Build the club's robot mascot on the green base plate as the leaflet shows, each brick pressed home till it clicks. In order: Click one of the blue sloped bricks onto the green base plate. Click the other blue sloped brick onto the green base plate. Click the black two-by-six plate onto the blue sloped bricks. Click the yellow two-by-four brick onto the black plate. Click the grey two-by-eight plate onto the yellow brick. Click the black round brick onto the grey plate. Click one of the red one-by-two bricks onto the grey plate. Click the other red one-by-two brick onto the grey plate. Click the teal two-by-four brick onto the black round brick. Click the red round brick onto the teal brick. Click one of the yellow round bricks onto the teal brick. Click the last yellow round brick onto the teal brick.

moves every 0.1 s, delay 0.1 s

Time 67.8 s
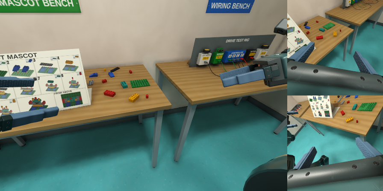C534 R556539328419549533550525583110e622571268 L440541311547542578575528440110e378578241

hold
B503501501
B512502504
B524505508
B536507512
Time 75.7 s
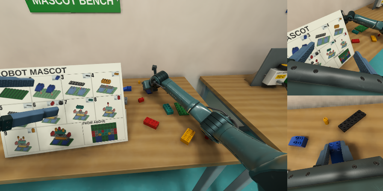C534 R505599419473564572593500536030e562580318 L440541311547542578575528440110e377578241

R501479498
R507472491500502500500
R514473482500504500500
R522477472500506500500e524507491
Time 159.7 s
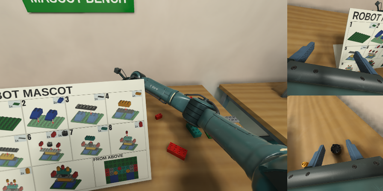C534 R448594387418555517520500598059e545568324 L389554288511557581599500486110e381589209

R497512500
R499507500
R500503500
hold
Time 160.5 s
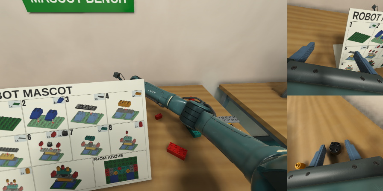C534 R447599388418555517520500598049e543570323 L389553288511557581599500486110e381589209

R500500500500500500460
R500500500500500500465
hold
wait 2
R500489500
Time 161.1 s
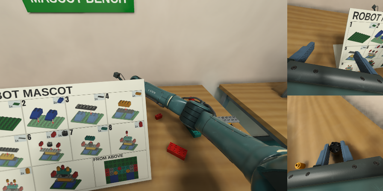C534 R447599387418555517520500598030e543570323 L389553288511557581599500486110e381589209

R501477500500501500500
R504469499500504500500
R508466497500507500500
R513460494500510500500
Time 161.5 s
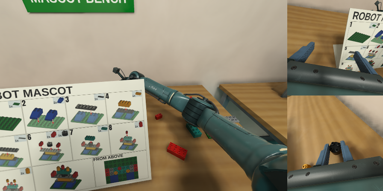C534 R448591387418555519522500597030e546567324 L389554288511557581599500486110e381589209

R519458491500511500500
R526461486500511500500
R531466483499511500500
R532471481499511500500
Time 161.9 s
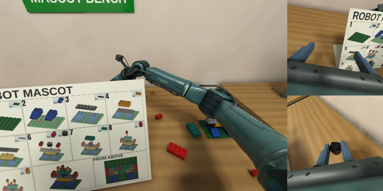C534 R456574383422554532537499593030e560559326 L389554288511557581599500486110e381589209

R529474482499510500500
R523479486499508500500
R516483491500506500500
R508491496
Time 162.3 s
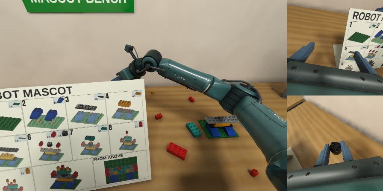C534 R468562376427554542550500586030e574554324 L389553288511557581599500486110e381589209

R502497499
hold
hold
hold
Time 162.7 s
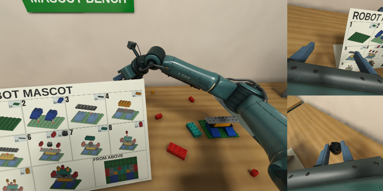C534 R470560374428554544552500585030e576554324 L389553288511557581599500486110e381589209

R500500500
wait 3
R499500499 B498498498
B491493493
B482486485
R502498500 B474480477
B467474470
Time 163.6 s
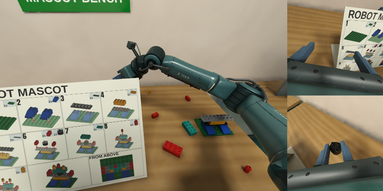C534 R470560374429554544552500585030e576553324 L389554288511557581599500486110e381589209

B461470466
B458468463
B458468463
B460470465
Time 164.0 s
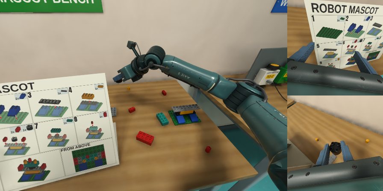C534 R470560374428554544552500585030e576553324 L389553288511557581599500486110e381589209

B464473468
B471478474
R499501500 B479484481
B488491489
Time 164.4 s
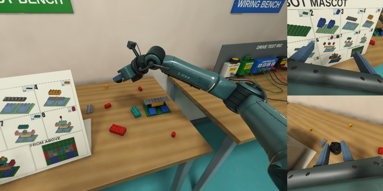C534 R470560374428554544552500585030e575553324 L389553288511557581599500486110e380589210

hold
hold
hold
hold
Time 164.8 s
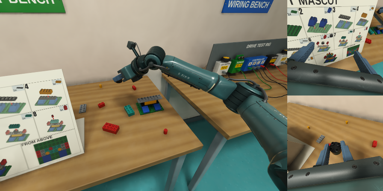C534 R470560374428554544552500585030e576553324 L389554288511557581599500486110e381589209

hold
hold
R510507495500504500500
R521515489500509500500
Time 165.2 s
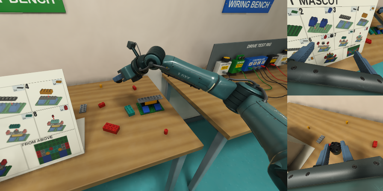C534 R470560374429554545553500585030e576553324 L389554288511557581599500486110e381589209

R532523483500513500500
R536527480500515499500
R537527480500516499500
R534524482500515500500
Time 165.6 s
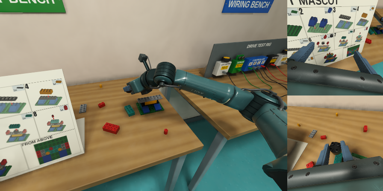C534 R484570366439554558568500573030e587558319 L389553288511557581599500486110e381589209

R528520485500511500500
R520515489499508500500
R510508495
R503502499500502499500
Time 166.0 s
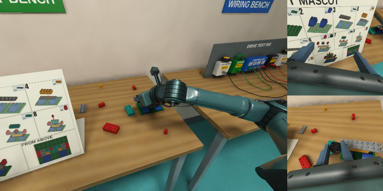C534 R494578360448554566579500562030e595562312 L389553288511557581599500486110e381589209

R500500500
R500500500500500500500
R500500500
R502500502
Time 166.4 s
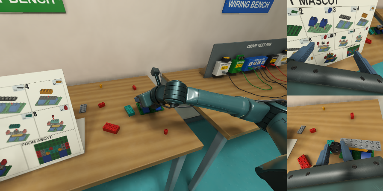C534 R495578360449555567579500561030e596562312 L389553288511557581599500486110e381589209

R510500512
R519501523
R524502528500499500500
R523503527
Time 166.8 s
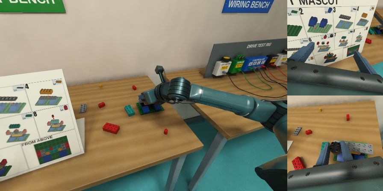C534 R500578367449555566579500561030e598561310 L389553288511557581599500486110e381589209

R517506521
R511509513
R505508506
R502505502
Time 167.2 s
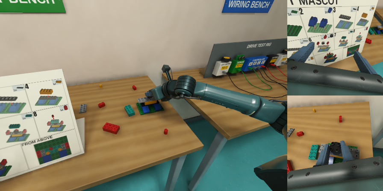C534 R507581375449555566579500561030e603560307 L389553288511557581599500486110e381589209

R500503500
hold
hold
hold
R500501500499500500500
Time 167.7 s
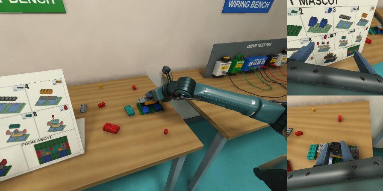C534 R507582375449555566579500561030e603560307 L389553288511557581599500486110e381589209

R499503501
R499504501
R499504501
R500504500e501497500
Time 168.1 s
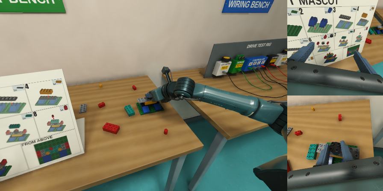C534 R507583375449555566579500561030e602561307 L389553288511557581599500486110e381589209

R500504500
R500504500
R500506500
R500508500499500499500
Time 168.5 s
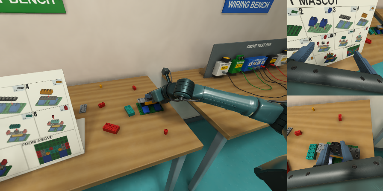C534 R506584375448554566579500562030e603560307 L389554288511557581599500486110e381589210

R501509500
R501510500498500499500
R500510500
hold
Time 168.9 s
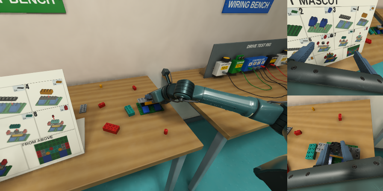C534 R507585376448554566579500562030e603561307 L389554288511557581599500486110e381589210

hold
R500505500
R500501500499500499510
R500500500499500499508
hold
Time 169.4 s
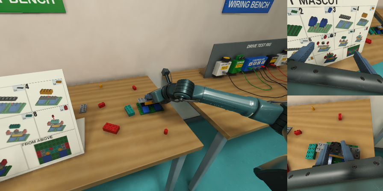C534 R507585375448555566579500562037e603560307 L389554288511557581599500486110e381589209

R500499500500500500500
hold
hold
R500490500
R499480502
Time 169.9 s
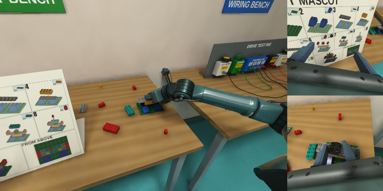C534 R507584375449555566579500562038e602560307 L389554288511557581599500486110e381589209

R494480512500502500500
R489487524499504500504
R484494534499505500500
R482498539500506499500
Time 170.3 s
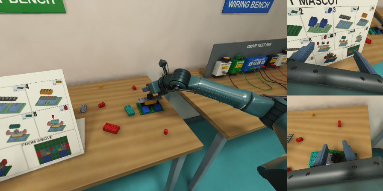C534 R503577382451556567581501559042e598559311 L389554288511557581599500486110e381589209

R481503540500506499500e465501520
R481507541500506500500e464500518
R482510541500506500500
R483514539500506499500
